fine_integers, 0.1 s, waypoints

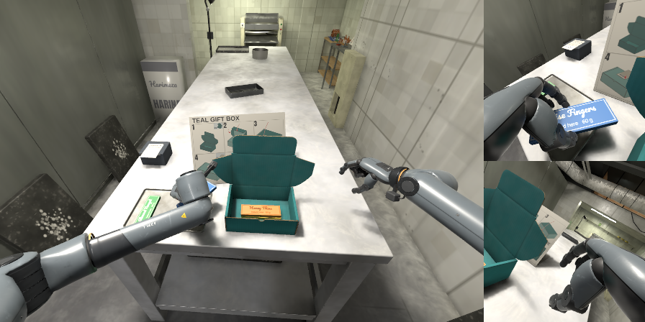R 675 -331 195, 35 28 -90, 84 33 43, 34, tips 17 12 124, 27 81 125, 6 44 75, -13 40 67. L 647 192 120, 34 -22 -91, -43 -90 5, 27, tips 15 -16 123, 26 -74 125, 6 -45 63, -13 -42 57. Base. Head 3 38. Camera 136 4 683, 79 4 -62, 5 -100 0
67462,-33097,19471,16161,24456,6563,3431,1702,1160,12378,2664,8098,12529,560,4385,7501,-1308,3993,6676,64715,19219,12013,28739,-6268,5866,2696,1515,-1611,12347,2598,-7386,12495,560,-4528,6335,-1346,-4192,5705,0,0,0,454,6628

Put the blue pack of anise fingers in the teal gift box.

67410,-33079,19459,16162,24453,6559,3487,1662,1108,12388,2675,8119,12531,560,4360,7520,-1326,3988,6702,64578,10678,12606,26598,-10933,5249,1244,1834,-3304,12070,2497,-5779,12099,560,-4532,6319,-1325,-4117,5767,-7,1,-2,522,6624
